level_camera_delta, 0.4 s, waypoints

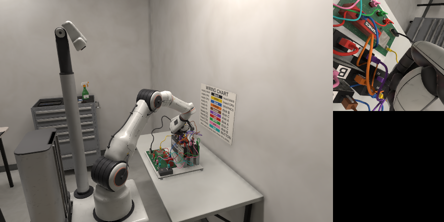R 116 613 1423, 39 67 63, -91 39 15, 0, tips 30 62 114, 24 68 177, 9 62 106, -14 57 94, -32 55 85. Base. Camera 814, 0 29 96, 100 1 0

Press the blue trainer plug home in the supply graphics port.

R512513514479495472500t501500500i500499500m500500500r500500500l500501500 B500500500
